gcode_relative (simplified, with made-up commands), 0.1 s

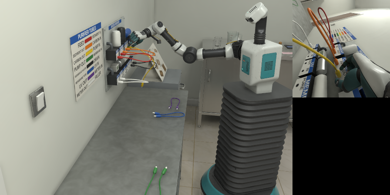R 731 -398 1192, 77 1 -64, 40 77 50, 16, tips 15 26 124, 15 69 125, 7 45 65, -10 41 59, -22 41 52. Base. Camera 1102 1525 1668, -22 -89 -40, -97 24 0

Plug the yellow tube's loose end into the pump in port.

G91 G1 X-12.6 Y0.5 Z8.2 A0.0 B0.0 C0.0 S16.9
M100 (middle) 0.0 0.5 2.5
M100 (little) 1.2 0.0 3.6
